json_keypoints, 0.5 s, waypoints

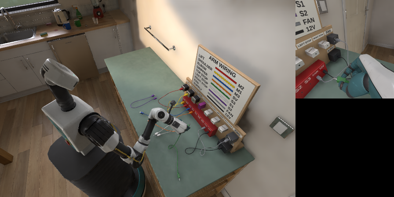R 452 -423 162, 62 -19 -76, -24 -97 5, 0, tips 15 37 124, 16 58 125, 7 45 62, -10 43 56, -22 42 51. Base. Camera -125 -630 1039, 51 47 -72, 62 -78 -6
{"arm": {"points": [377.1, -399.5, 252.7, 454.3, -412.9, 161.2, 449.5, -432.3, 162.3], "thumb": [15.2, 36.8, 123.7], "index": [15.8, 58.2, 125.2], "middle": [6.7, 44.8, 62.1], "ring": [-9.8, 43.2, 55.6], "little": [-22.1, 41.8, 50.6]}, "base": [0.0, 0.0, 0.000]}

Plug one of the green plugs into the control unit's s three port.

{"arm": {"points": [480.9, -393.2, 190.6, 547.3, -421.2, 94.1, 537.3, -438.5, 94.4], "thumb": [20.1, 62.3, 112.7], "index": [20.7, 32.8, 113.2], "middle": [6.6, 44.3, 63.0], "ring": [-9.9, 43.5, 55.5], "little": [-21.6, 41.5, 50.9]}}
